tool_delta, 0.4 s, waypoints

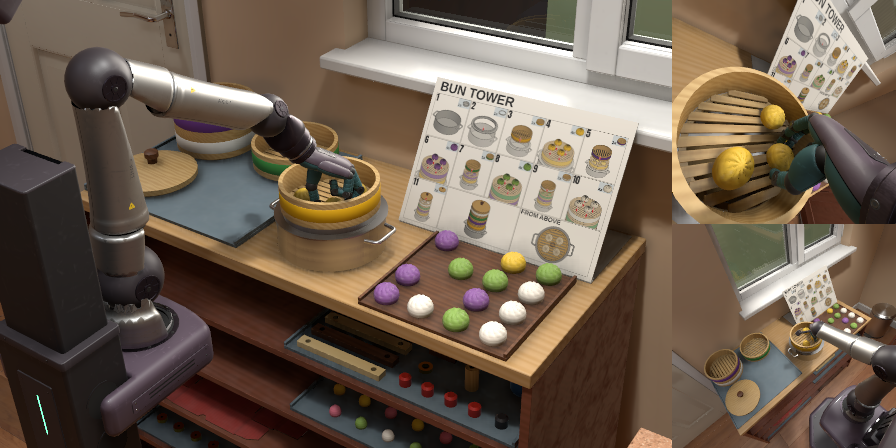R -46 933 1605, 2 100 -9, 96 0 29, 36, tips 15 19 124, 24 71 126, 7 70 126, -10 41 59, -22 40 54. Base. Camera 1045, -2 52 86, 100 5 0

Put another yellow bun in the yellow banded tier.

R499500495500500500507t500495500i500505500m500504500r500499501l500500500 B500500500
